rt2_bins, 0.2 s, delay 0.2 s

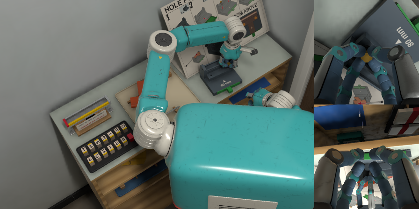R 384 -43 45, 57 39 -73, 9 85 52, 14, tips 0 -14 123, 14 0 124, 0 14 123, -13 0 123. L 528 56 73, 6 4 -100, -82 -57 -8, 10, tips 0 11 123, 11 0 123, 0 -12 123, -12 0 123. Base. Camera -569 79 1415, 54 15 -83, 14 -99 -9

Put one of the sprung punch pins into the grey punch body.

0 128 128 128 128 128 128 226 128 128 128 128 128 128 128 128 128 128 128 128 128 128 128 128 128 128 225 128 136 131 138 128 132 129 118 132 118 128 132 128 128 128
